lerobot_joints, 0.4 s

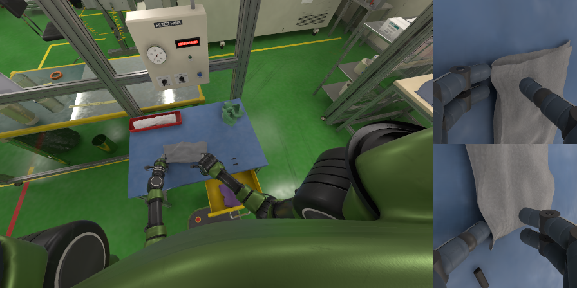R joints -35 -8 96 3 -79 43, 457 -20 831, 71 0 -71, 69 -19 69, 28, tips 0 -23 146, 12 22 146, -12 22 146. L joints 3 -19 96 63 -12 107, 493 220 830, 53 0 -85, 83 -21 52, 28, tips 0 23 146, 12 -22 147, -12 -22 147. Torso joints 722. Base. Camera 94 -14 1709, 45 -11 -88, -23 -97 0
{"right_j1.pos": -35.0, "right_j2.pos": -8.1, "right_j3.pos": 96.1, "right_j4.pos": 2.7, "right_j5.pos": -79.3, "right_j6.pos": 42.7, "right_grip.pos": 22, "right_thumb_x.pos": 0.0, "right_thumb_y.pos": -23.3, "right_thumb_z.pos": 145.8, "right_index_x.pos": 11.5, "right_index_y.pos": 22.1, "right_index_z.pos": 146.4, "right_middle_x.pos": -11.5, "right_middle_y.pos": 22.2, "right_middle_z.pos": 146.4, "left_j1.pos": 3.1, "left_j2.pos": -19.4, "left_j3.pos": 96.2, "left_j4.pos": 62.8, "left_j5.pos": -11.9, "left_j6.pos": 107.4, "left_grip.pos": 22, "left_thumb_x.pos": 0.0, "left_thumb_y.pos": 23.1, "left_thumb_z.pos": 145.5, "left_index_x.pos": 11.5, "left_index_y.pos": -22.1, "left_index_z.pos": 146.8, "left_middle_x.pos": -11.5, "left_middle_y.pos": -22.3, "left_middle_z.pos": 147.0, "t1.pos": 722.3, "forward.pos": 0.0, "left.pos": 0.0, "turn_left.pos": 0.0}

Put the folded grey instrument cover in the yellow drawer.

{"right_j1.pos": -35.2, "right_j2.pos": -9.0, "right_j3.pos": 103.1, "right_j4.pos": 5.6, "right_j5.pos": -86.0, "right_j6.pos": 46.0, "right_grip.pos": 22, "right_thumb_x.pos": 0.0, "right_thumb_y.pos": -23.3, "right_thumb_z.pos": 145.8, "right_index_x.pos": 11.5, "right_index_y.pos": 22.3, "right_index_z.pos": 146.7, "right_middle_x.pos": -11.5, "right_middle_y.pos": 22.4, "right_middle_z.pos": 146.8, "left_j1.pos": 5.8, "left_j2.pos": -21.8, "left_j3.pos": 104.9, "left_j4.pos": 44.5, "left_j5.pos": -20.3, "left_j6.pos": 124.3, "left_grip.pos": 22, "left_thumb_x.pos": 0.0, "left_thumb_y.pos": 22.7, "left_thumb_z.pos": 145.4, "left_index_x.pos": 11.5, "left_index_y.pos": -21.9, "left_index_z.pos": 146.8, "left_middle_x.pos": -11.5, "left_middle_y.pos": -22.2, "left_middle_z.pos": 147.1, "t1.pos": 722.3, "forward.pos": -0.1, "left.pos": -0.1, "turn_left.pos": 0.0}
